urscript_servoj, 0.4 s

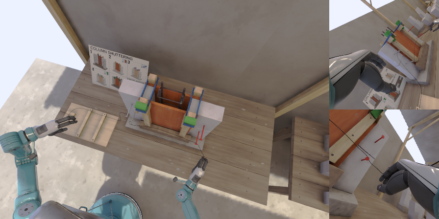R joints 66 83 -80 116 133 65 -44, 618 -464 137, 87 -19 -46, 40 -28 87, 10, tips 15 34 124, 21 60 126, 4 59 125. L joints 76 44 0 122 78 -87 2, 556 236 363, 50 -28 -82, -57 61 -56, 66, tips 15 -6 125, 21 -87 126, 4 -87 126. Torso joints 96. Base. Camera 460 -259 1203, 35 8 -93, 29 -96 2
servoj([1.1603, 1.4571, -1.3930, 2.0231, 2.3297, 1.1401, -0.7734]) # right
rq_move(229) # right
set_thumb([0.015, 0.034, 0.124]) # right
set_index([0.021, 0.060, 0.126]) # right
set_middle([0.004, 0.059, 0.125]) # right
servoj([1.3190, 0.7765, 0.0013, 2.1322, 1.3550, -1.5146, 0.0353]) # left
rq_move(80) # left
set_thumb([0.015, -0.006, 0.125]) # left
set_index([0.021, -0.087, 0.126]) # left
set_middle([0.004, -0.087, 0.126]) # left
set_torso([0.096])
set_base([0.000, 0.000, 0.0000])

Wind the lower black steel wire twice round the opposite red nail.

servoj([1.2217, 1.5470, -1.3254, 2.0026, 2.3351, 0.9272, -0.8173]) # right
rq_move(255) # right
set_thumb([0.015, 0.040, 0.124]) # right
set_index([0.021, 0.050, 0.125]) # right
set_middle([0.004, 0.052, 0.125]) # right
rq_move(79) # left
set_thumb([0.015, -0.005, 0.125]) # left
set_middle([0.005, -0.087, 0.126]) # left
set_base([0.000, 0.000, 0.0003])
